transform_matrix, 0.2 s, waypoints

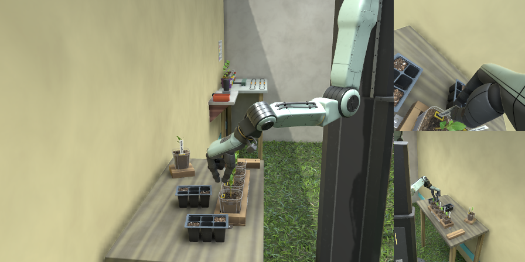R 436 -331 144, -19 -10 -98, 24 -97 5, 0, tips 19 44 149, 22 67 152, 8 53 85, -14 50 76. Base. Camera 1457 215 633, -82 -51 -27, -52 85 -3
matrix: 0.952 0.241 -0.188 0.436 0.225 -0.969 -0.100 -0.331 -0.207 0.053 -0.977 0.144; gripper: 0.000; thumb: 0.019 0.044 0.149; index: 0.022 0.067 0.152; middle: 0.008 0.053 0.085; ring: -0.014 0.050 0.076
base: 0.000 0.000 0.000

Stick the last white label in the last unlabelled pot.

matrix: 0.952 0.241 -0.188 0.436 0.225 -0.969 -0.100 -0.331 -0.206 0.053 -0.977 0.149; thumb: 0.019 0.041 0.149; index: 0.022 0.070 0.150; middle: 0.008 0.053 0.088; ring: -0.014 0.049 0.079
